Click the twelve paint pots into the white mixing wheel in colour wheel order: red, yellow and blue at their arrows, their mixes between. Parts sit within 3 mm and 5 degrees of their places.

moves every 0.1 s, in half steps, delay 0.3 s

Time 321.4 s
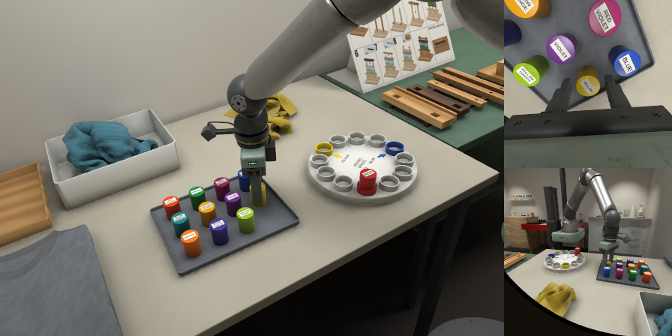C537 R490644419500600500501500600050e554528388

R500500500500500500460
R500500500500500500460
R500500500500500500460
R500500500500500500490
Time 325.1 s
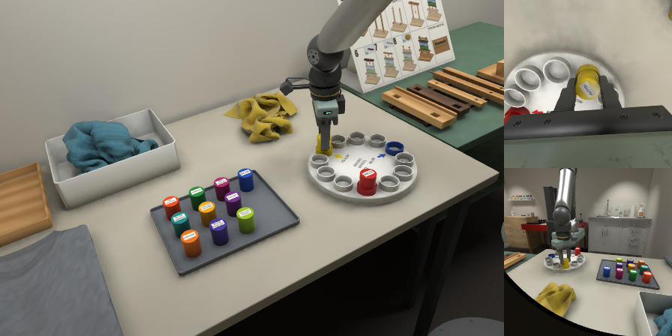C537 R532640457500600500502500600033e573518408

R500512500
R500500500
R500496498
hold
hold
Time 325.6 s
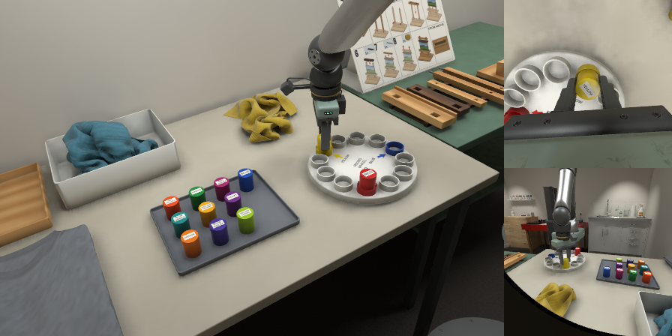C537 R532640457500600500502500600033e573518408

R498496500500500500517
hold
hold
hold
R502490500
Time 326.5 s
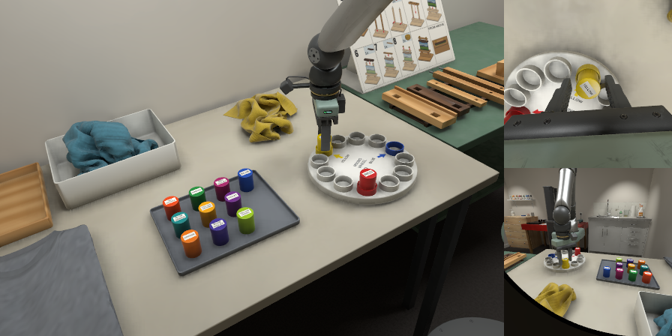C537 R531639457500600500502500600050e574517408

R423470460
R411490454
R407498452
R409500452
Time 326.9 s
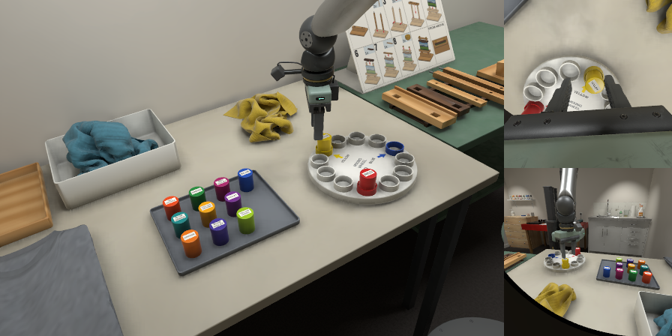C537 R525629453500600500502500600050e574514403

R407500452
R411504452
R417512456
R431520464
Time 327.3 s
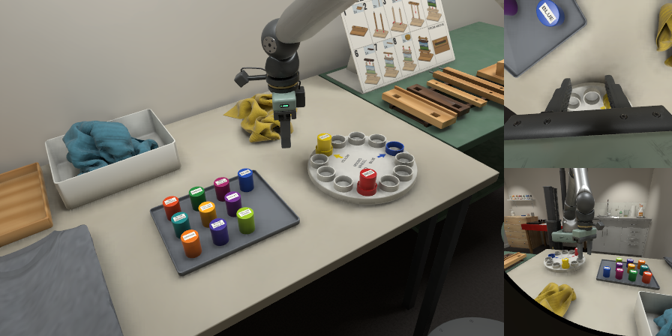C537 R505627443500600500502500600050e565519397

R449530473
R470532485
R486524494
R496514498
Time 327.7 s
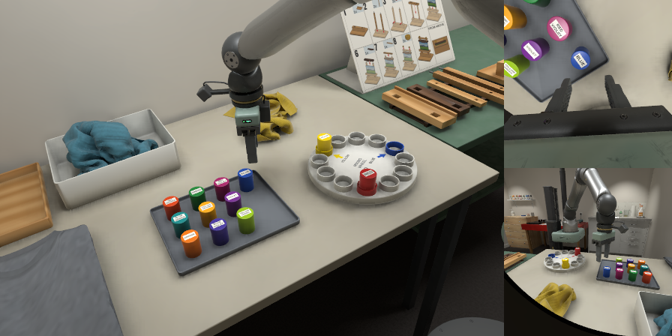C537 R487630434500600500502500600050e556528394

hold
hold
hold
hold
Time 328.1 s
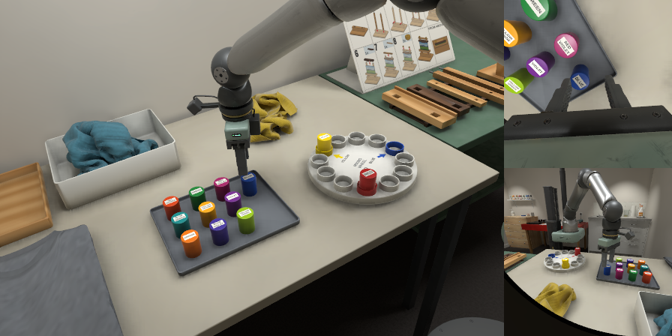C537 R483635432500600500502500600050e552533394

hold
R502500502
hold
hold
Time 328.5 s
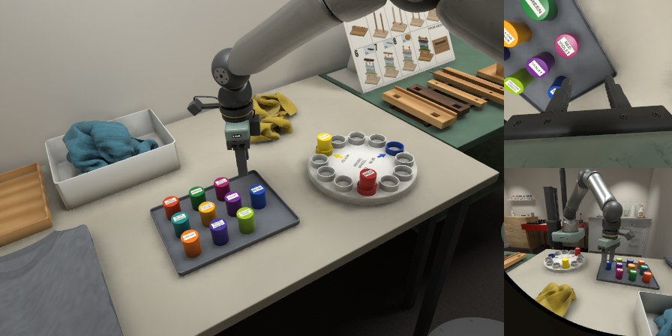C537 R483635432500600500502500600050e552533394

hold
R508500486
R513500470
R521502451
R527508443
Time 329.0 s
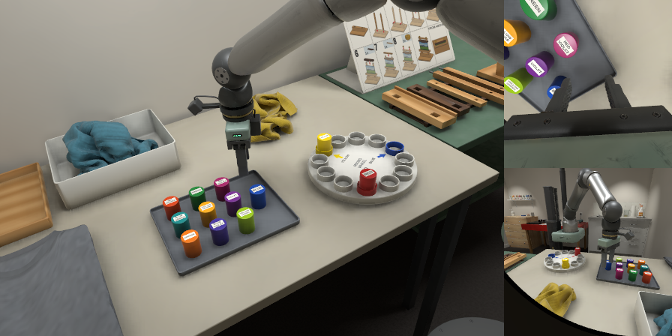C537 R483635432500600500502500600050e553533394

R525518445
R517530458
R509538478
R504536494
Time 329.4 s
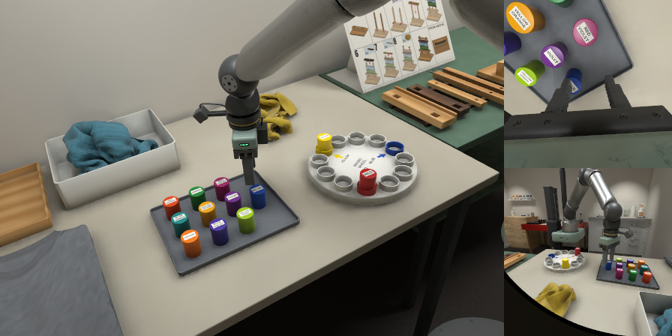C537 R488636422500600500502500600050e555527389

R502526500
R500514500
R500506500
hold
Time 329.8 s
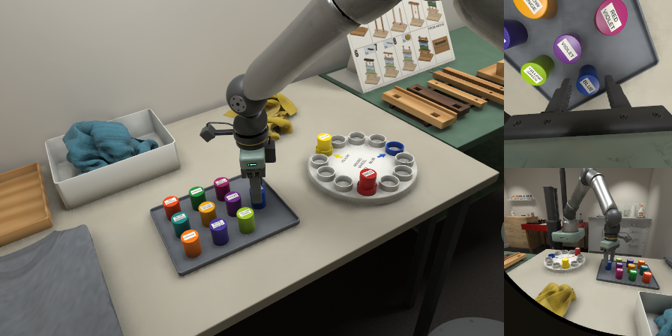C537 R490643417500600500502500600050e554528386

hold
R500500500500500500460
R500500500500500500460
R500500500500500500460
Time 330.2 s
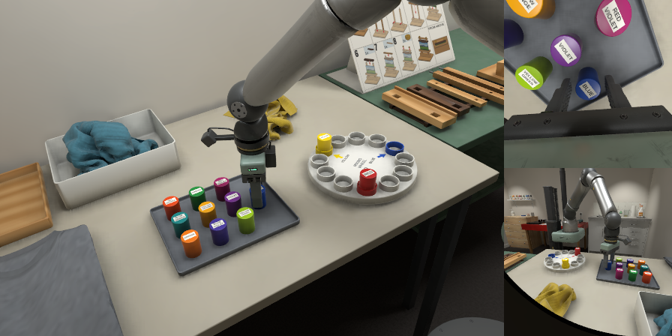C537 R490645417500600500502500600050e553529387

R500500500500500500490
R500500500500500500490
R500500500500500500490
hold
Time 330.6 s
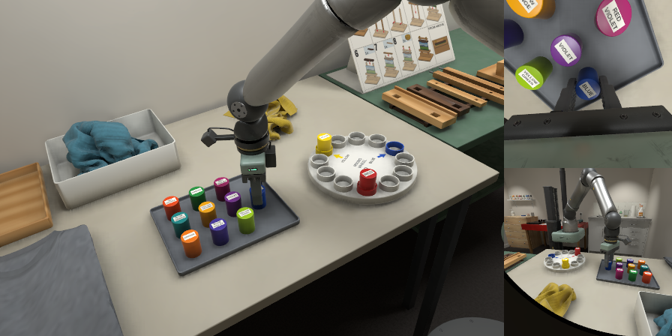C537 R490645417500600500502500600033e553529387

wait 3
R500482500
R500460500
R502438502
R508424504
R530420513
R557430525
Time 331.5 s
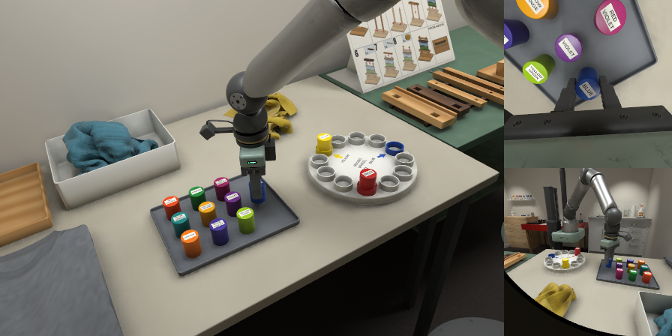C537 R490639417500600500502500600033e555527386

R577456534
R589480538
R593494542
R593498542
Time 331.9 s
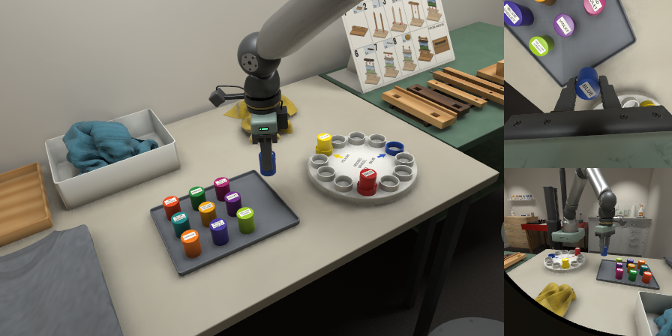C537 R499623421499600500502500600033e564516385

R593500542
R593500542
R595500542
R595500540
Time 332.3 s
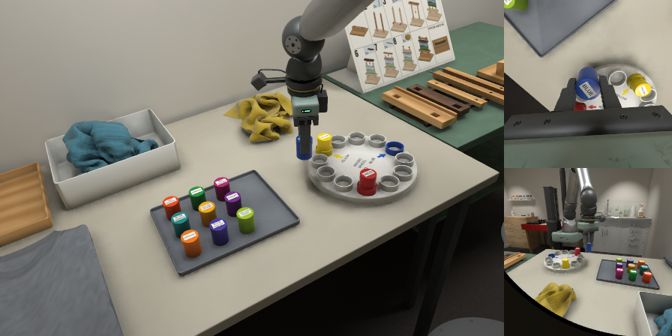C537 R519622429500600500502500600033e576507388

R593500540
R593500540
R593500542
R593500542
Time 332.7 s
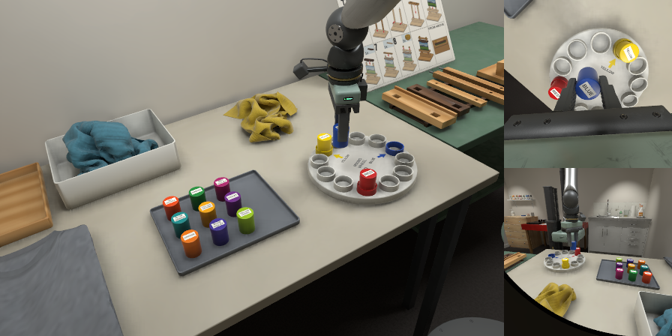C537 R540622438500600500502500600033e586502391

R589504540
R581508536
R565516528
R547522519
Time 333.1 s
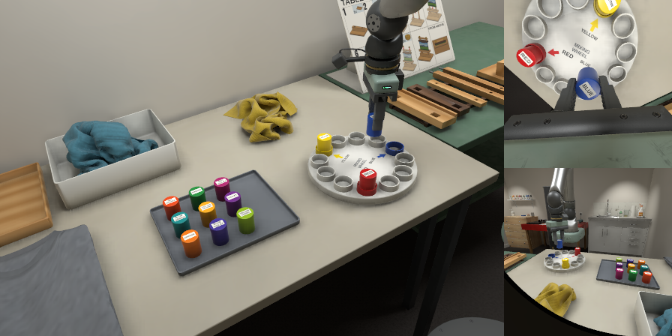C537 R561622447500600500502500600033e595499394

R524520511
R510516506
hold
hold
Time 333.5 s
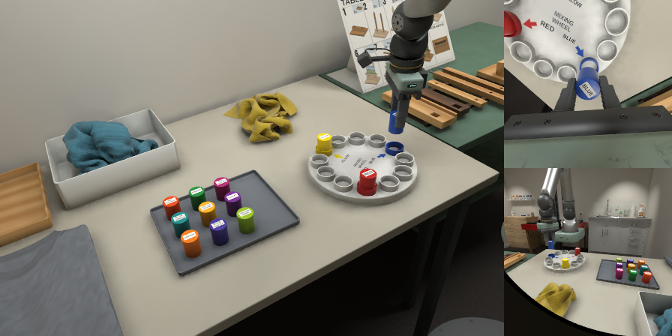C537 R573626453500600500502500600033e599499399

R500500498
hold
hold
hold
R500522500
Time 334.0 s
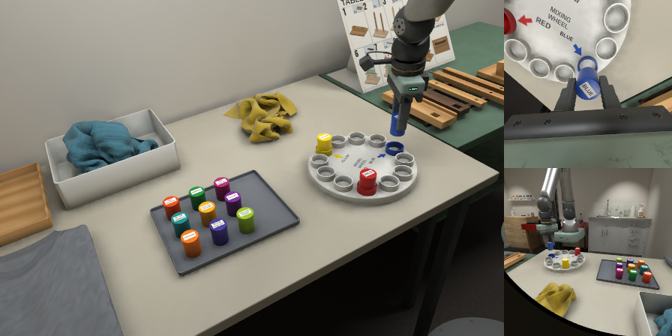C537 R574628453500600500502500600033e598500400

R498544500
R498548500
R500540500
R500534500
R500532500
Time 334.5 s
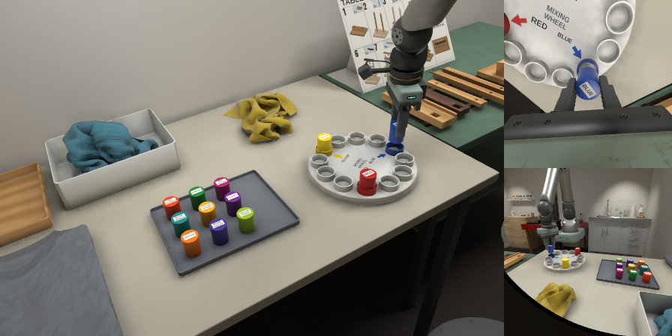C537 R574634453500600500502500600033e596502403

R500528500
R500526500
R500528500
R500524500
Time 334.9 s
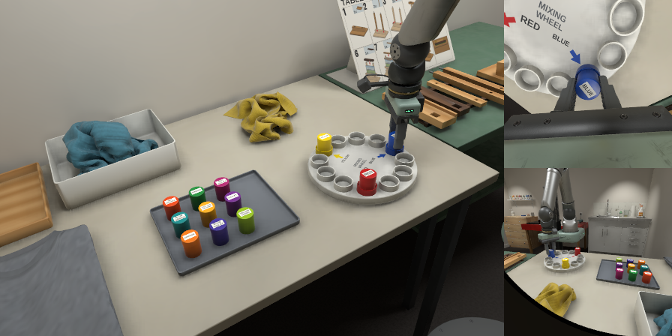C537 R574641453500600500502500600033e593506408

R500512500
R500498500
R500494500
hold
hold
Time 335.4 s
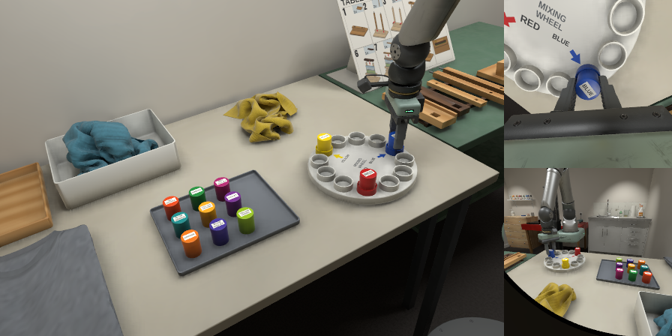C537 R574641453500600500502500600033e593506408

R500494500500500500517
hold
hold
hold
R500492500
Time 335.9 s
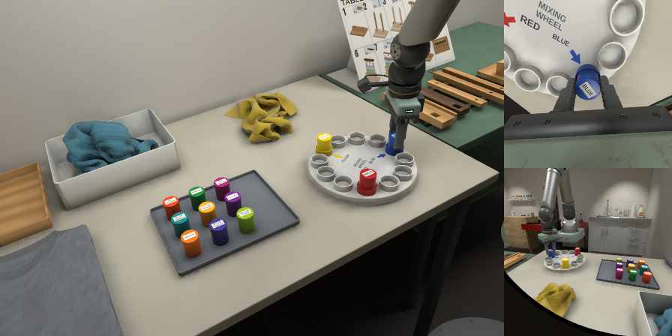C537 R574640453500600500502500600049e593506408

R500474500
R488458494
R469448481
R447452467
